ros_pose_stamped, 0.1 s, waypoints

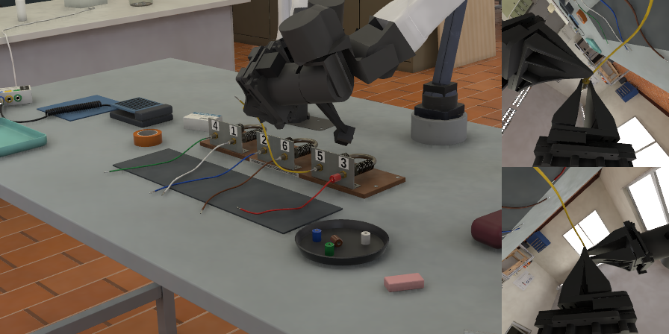R 410 -57 948, 99 -3 -16, 10 90 42, 0. L 431 -61 965, 0 -98 -20, 80 12 -59, 11. Camera 1302 758 1293, -68 -65 -33, -68 73 -4
right_pose: {position: {x: 0.4102, y: -0.0572, z: 0.9479}, orientation: {x: 0.178, y: 0.740, z: 0.131, w: 0.635}}
right_gripper: {position: 0.0000}
left_pose: {position: {x: 0.4308, y: -0.0611, z: 0.9647}, orientation: {x: 0.346, y: 0.692, z: -0.566, w: 0.283}}
left_gripper: {position: 0.0109}

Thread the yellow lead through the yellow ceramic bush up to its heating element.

right_pose: {position: {x: 0.4103, y: -0.0579, z: 0.9480}, orientation: {x: 0.179, y: 0.744, z: 0.133, w: 0.630}}
left_pose: {position: {x: 0.4287, y: -0.0596, z: 0.9603}, orientation: {x: 0.348, y: 0.697, z: -0.563, w: 0.277}}
left_gripper: {position: 0.0239}
